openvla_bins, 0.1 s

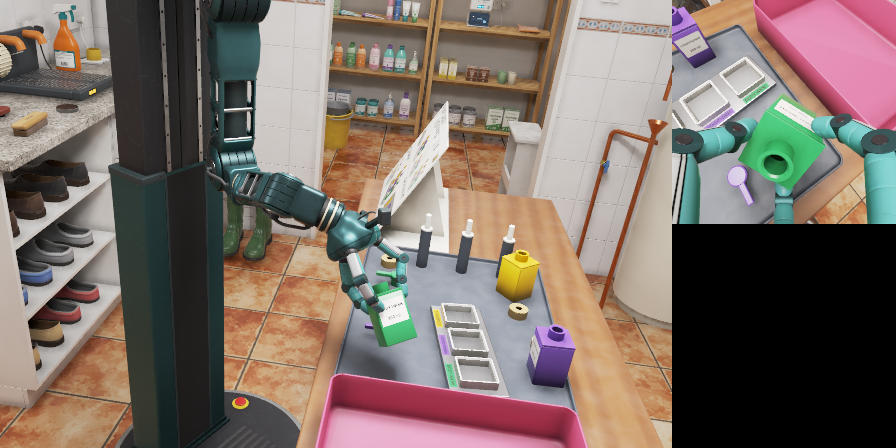R 78 127 1036, 45 89 -10, -88 42 -23, 57, tips 0 -35 151, 32 19 152, -33 19 152. Base. Camera 692, 7 -90 -44

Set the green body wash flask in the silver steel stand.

133 127 127 106 106 127 73 128 128 128 128 128 128 128 128 128 128 128 128
